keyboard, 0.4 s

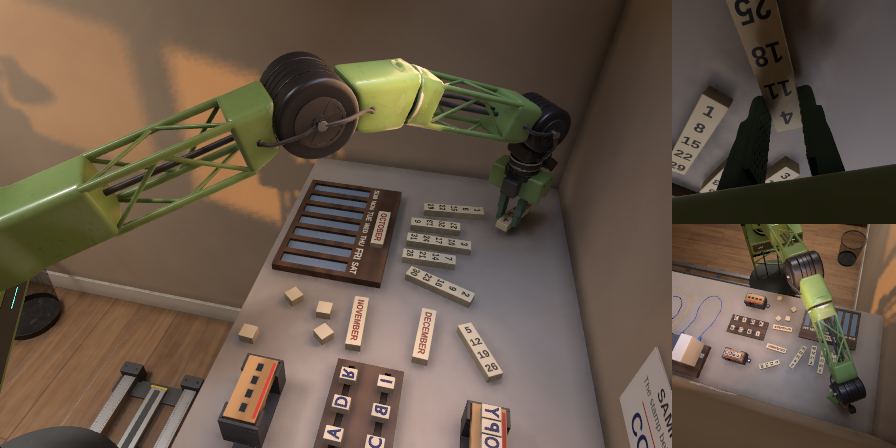R 377 674 817, 0 100 0, 70 0 -71, 26. Base. Camera 702, 0 64 77, 100 0 0

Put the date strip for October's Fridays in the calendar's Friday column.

> a56 r25 s20 q19 x11
